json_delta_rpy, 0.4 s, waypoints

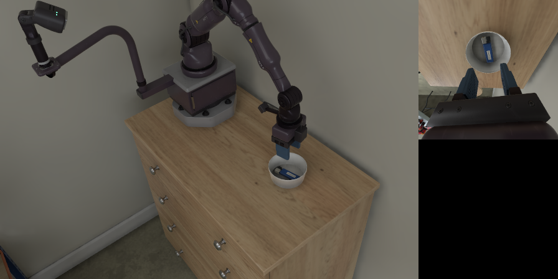R 454 -9 122, 0 0 -100, -23 97 0, 46. Camera 1063 -607 969, -64 36 -68, 58 81 -11

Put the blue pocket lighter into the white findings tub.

{"arm": {"position": {"x": -0.1, "y": 0.1, "z": 17.3}, "rotation": {"roll": 0.0, "pitch": 0.4, "yaw": -0.1}}}
